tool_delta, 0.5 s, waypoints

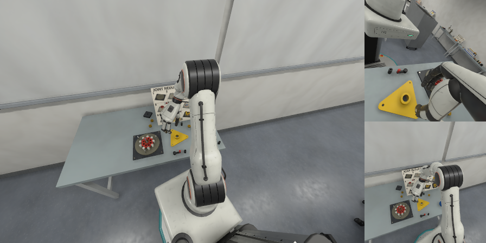R -69 698 520, -1 100 0, -62 -1 -78, 56, tips 21 27 177, 33 104 178, 9 106 178, -14 57 94, -31 55 85. Camera 804, 0 77 64, 100 0 0

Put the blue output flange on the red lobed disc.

R595331548501501442478t500512500i500490500m500488500r499500500l501500500
